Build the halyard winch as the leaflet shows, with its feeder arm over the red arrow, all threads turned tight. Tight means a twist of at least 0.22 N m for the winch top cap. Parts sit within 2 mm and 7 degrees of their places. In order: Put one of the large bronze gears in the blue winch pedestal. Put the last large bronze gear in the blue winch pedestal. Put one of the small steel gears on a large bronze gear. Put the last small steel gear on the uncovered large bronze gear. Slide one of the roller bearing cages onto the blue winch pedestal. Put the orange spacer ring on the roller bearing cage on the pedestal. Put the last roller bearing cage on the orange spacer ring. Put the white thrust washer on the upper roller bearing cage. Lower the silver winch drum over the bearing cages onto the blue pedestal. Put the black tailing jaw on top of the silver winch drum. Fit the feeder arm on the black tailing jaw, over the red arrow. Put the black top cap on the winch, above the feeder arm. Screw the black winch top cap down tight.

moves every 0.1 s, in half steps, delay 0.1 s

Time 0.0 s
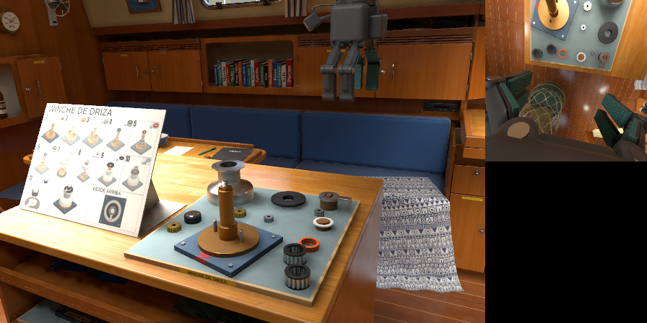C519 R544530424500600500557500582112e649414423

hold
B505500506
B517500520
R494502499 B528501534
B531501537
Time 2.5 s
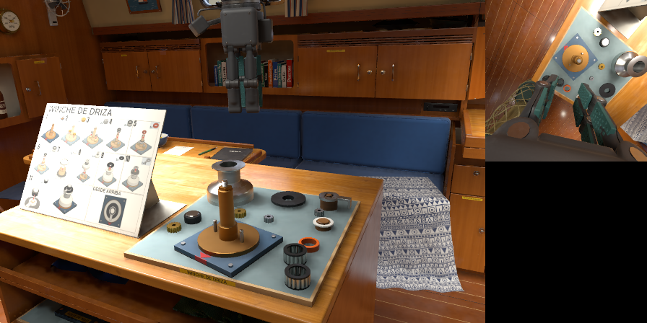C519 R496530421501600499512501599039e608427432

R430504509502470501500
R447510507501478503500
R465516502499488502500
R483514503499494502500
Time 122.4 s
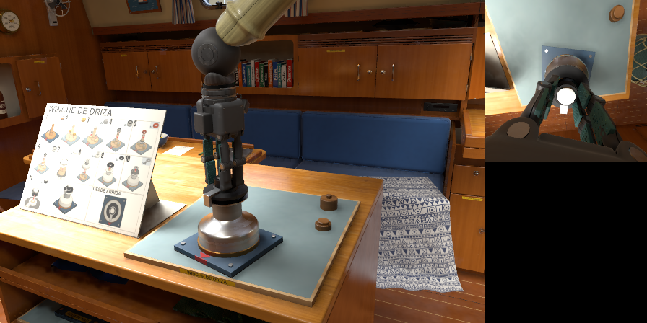C519 R485567430499600500555500416036e577438400

hold
hold
R502500501501500498513
hold
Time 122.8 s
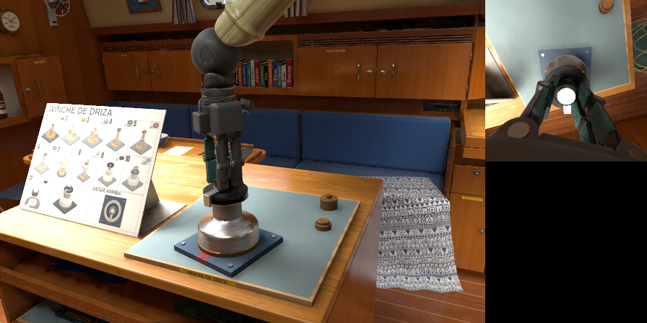C519 R485567430500600500550500413036e576438398

hold
R502500501500498500500
hold
R500500500
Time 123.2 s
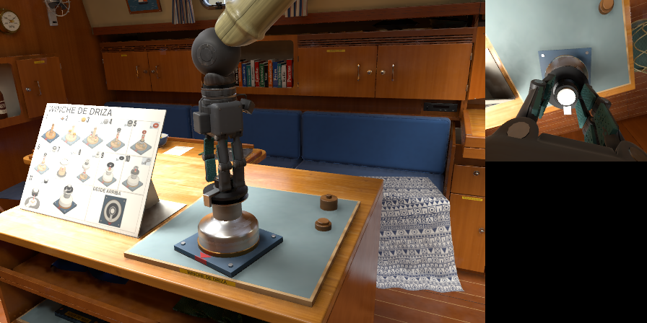C519 R486568430500600500550500413049e576438398

R498500499500496500500
R499500497500474500500e506502523
R500500500500446500500
R501500503500420500500
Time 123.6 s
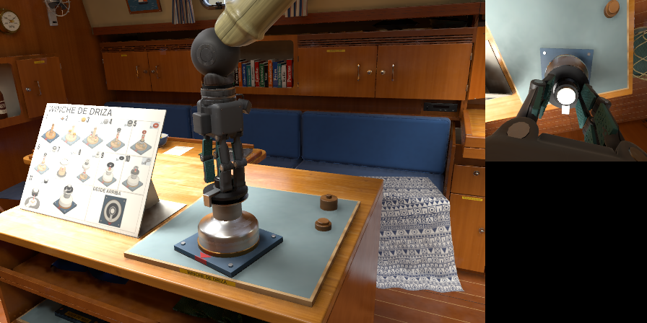C519 R485568430500600500561500421049e577438400

R500500500500402500500
R499498497500396500500e523510573
R501498498500394500500
R502500501498394499500
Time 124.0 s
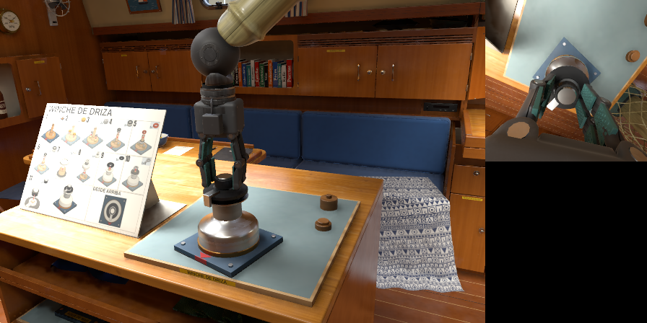C519 R485567430500600500599500483049e581439413

R500500500498396499500
R498500499499396502500e521526569
R501502498499394502500
R500500500500394500500
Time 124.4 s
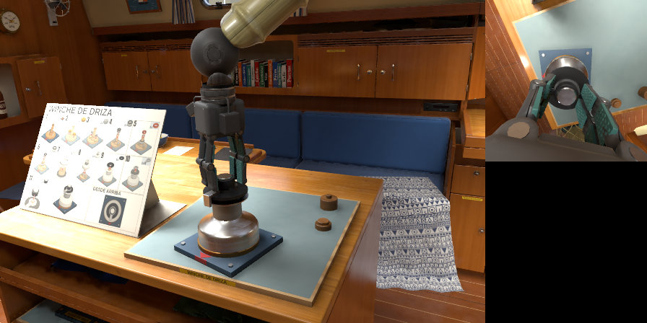C519 R485568430500600500580500560049e585444428

R500500500500396500500e516532557
R499500497500396500500
R501500498500394500500e515538555
R501500498500394500500
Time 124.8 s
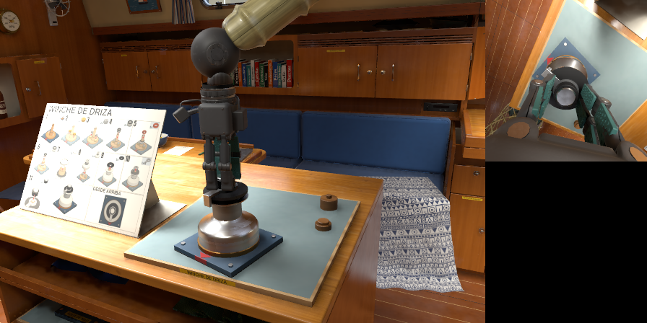C519 R485568430500600500512500599049e589451440

R500500500499396502500
R500500500499396502500e510536541
R501500498500394500500
R500500500500394500500e509540539
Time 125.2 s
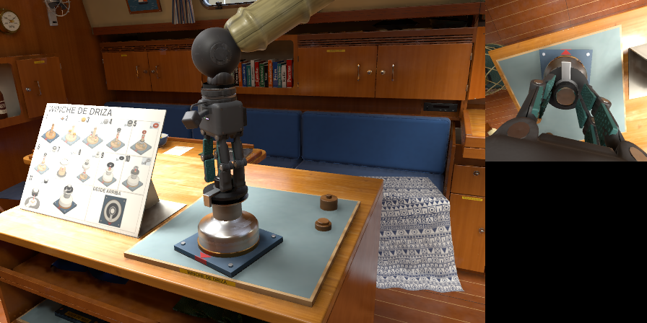C519 R486568430500600500429500571049e593460452

R501500498500394500500
R500500500500396500500e509536531
R501500498500398500500
R501500498500412500500
